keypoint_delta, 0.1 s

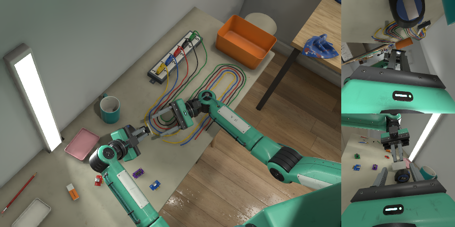R 92 1087 603, -87 17 -47, -49 -50 72, 64. L 34 1093 570, 60 40 70, -50 -50 71, 12. Camera 1219, 11 85 51, 99 -13 0

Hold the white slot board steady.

R501499499 L501500500505506491493494508
